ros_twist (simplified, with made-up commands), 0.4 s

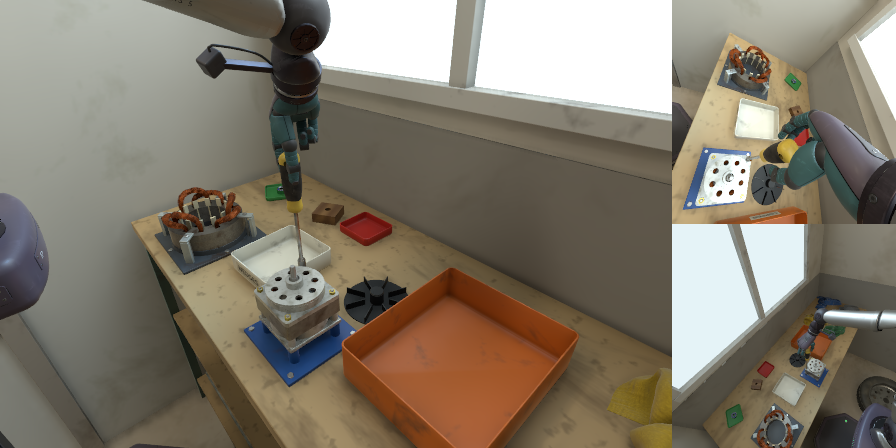R 507 -158 1126, -4 -9 -100, 39 92 -10, 44, tips 16 18 124, 24 76 126, 6 77 125, -10 40 66, -22 39 59. Base. Camera 221 -652 1360, 51 69 -51, 78 -62 -5

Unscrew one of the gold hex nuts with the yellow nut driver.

twist: {linear: {x: 0.001, y: -0.001, z: -0.001}, angular: {x: -0.12, y: 0.14, z: -1.98}}
gripper: {position: 0.044}
thumb: {thumb_x: 0.000, thumb_y: 0.000, thumb_z: 0.000}
index: {index_x: 0.000, index_y: 0.000, index_z: 0.000}
middle: {middle_x: 0.000, middle_y: 0.000, middle_z: 0.000}
ring: {ring_x: 0.000, ring_y: 0.000, ring_z: 0.000}
little: {little_x: 0.000, little_y: 0.000, little_z: 0.000}
cmd_vel: {linear: {x: 0.000, y: 0.000}, angular: {z: 0.000}}
